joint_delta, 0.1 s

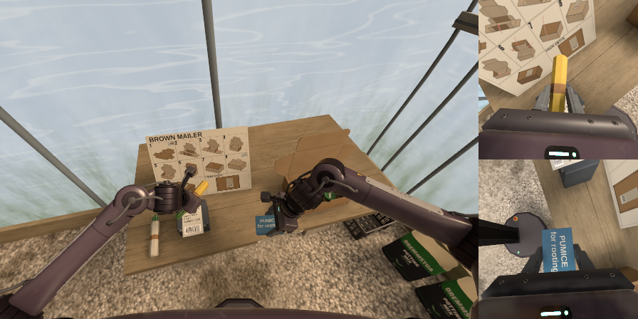R joints 46 48 -68 108 -69 -18 46, 394 -102 981, 0 35 -94, 100 -1 0, 59. L joints 8 40 -27 113 -48 -57 56, 488 165 994, 51 -11 -85, -50 -84 -19, 31. Torso joints 911. Base. Head 0 49. Camera 133 -1 1618, 65 0 -76, 0 -100 0

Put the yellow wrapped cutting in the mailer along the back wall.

R500500500500500500500498 L500500500500500500500498 B517442523
